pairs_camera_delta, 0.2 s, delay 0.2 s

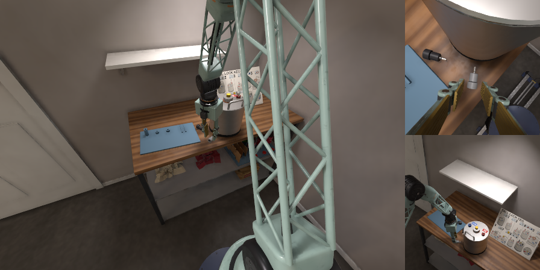R 47 -2 910, 7 68 73, 83 36 -42, 46. Camera 658, 0 -75 -66

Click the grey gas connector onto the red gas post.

position x=+0 y=+1 z=+2 rotation rx=+0.1 ry=+0.3 rz=+0.7
